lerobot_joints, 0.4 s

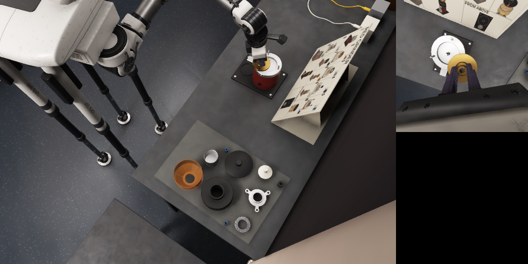R joints -79 107 86 105 -99 -82 -47, 720 210 217, 18 6 -98, 33 -94 0, 20. Torso joints 640. Base. Camera 834 -534 1324, -20 33 -92, 94 34 -8
{"j1.pos": -78.6, "j2.pos": 106.9, "j3.pos": 85.6, "j4.pos": 105.1, "j5.pos": -99.2, "j6.pos": -82.0, "j7.pos": -47.2, "grip.pos": 18, "t1.pos": 639.6, "forward.pos": 0.0, "left.pos": 0.0, "turn_left.pos": 0.0}

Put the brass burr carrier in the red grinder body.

{"j1.pos": -77.3, "j2.pos": 104.9, "j3.pos": 89.8, "j4.pos": 97.8, "j5.pos": -95.8, "j6.pos": -80.0, "j7.pos": -48.4, "grip.pos": 0, "t1.pos": 638.8, "forward.pos": -0.2, "left.pos": -0.1, "turn_left.pos": 0.0}
